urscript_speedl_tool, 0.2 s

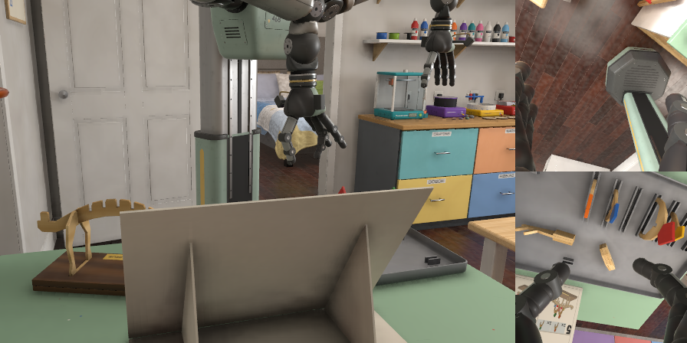R 108 212 995, 6 100 -5, 78 -2 63, 63, tips 0 -41 145, 23 103 129, 0 39 146, -23 103 129. L 537 69 1407, 0 100 0, -69 0 -73, 126, tips 0 76 145, 23 -74 147, 0 -74 147, -23 -74 147. Base. Camera 439, 0 25 97, 100 -1 0

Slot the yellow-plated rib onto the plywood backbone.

speedl(in_tool([-0.041, 0.169, 0.038, 0.02, 0.08, -1.16]), a=5) # right
rq_move(127) # right
set_thumb([0.000, 0.000, 0.000]) # right
set_index([0.000, 0.000, 0.000]) # right
set_middle([0.000, 0.000, 0.000]) # right
set_ring([0.000, 0.000, 0.000]) # right
speedl(in_tool([0.000, 0.000, 0.000, 0.00, 0.00, 0.00]), a=5) # left
rq_move(0) # left
set_thumb([0.000, 0.000, 0.000]) # left
set_index([0.000, 0.000, 0.000]) # left
set_middle([0.000, 0.000, 0.000]) # left
set_ring([0.000, 0.000, 0.000]) # left
set_base([0.000, 0.000, 0.00])
